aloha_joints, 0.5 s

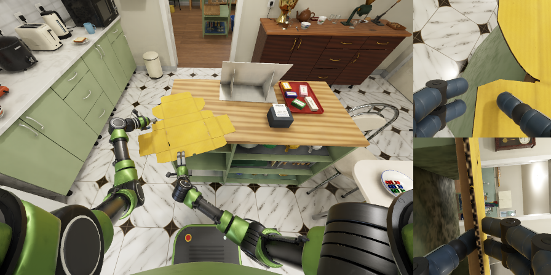R joints -56 2 87 -42 -58 60, 521 141 3, 99 15 0, 0 0 100, 0, tips 0 -8 145, 12 7 146, -12 6 146. L joints 23 24 76 61 -73 75, 723 350 22, 59 -8 -80, 32 -89 32, 27, tips 0 22 146, 12 -21 147, -12 -22 147. Torso joints 590. Base. Head 0 54. Camera 106 2 745, 58 0 -81, 0 -100 0
[0.405, 0.413, 1.319, 1.067, -1.282, 1.303, 0.21, 0.000, 0.022, 0.146, 0.012, -0.021, 0.147, -0.012, -0.022, 0.147, -0.982, 0.036, 1.518, -0.728, -1.014, 1.050, 0.00, 0.000, -0.008, 0.145, 0.012, 0.007, 0.146, -0.012, 0.006, 0.146, 0.590, 0.000, 0.000, 0.000, 0.001, 0.949]

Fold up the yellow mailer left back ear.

[0.344, 0.447, 1.263, 1.054, -1.219, 1.315, 0.21, 0.000, 0.022, 0.145, 0.012, -0.022, 0.147, -0.012, -0.022, 0.147, -0.932, -0.021, 1.581, -0.629, -0.902, 0.868, 0.00, 0.000, 0.004, 0.139, 0.012, -0.001, 0.143, -0.012, -0.006, 0.140, 0.590, 0.000, 0.000, 0.000, 0.001, 0.949]
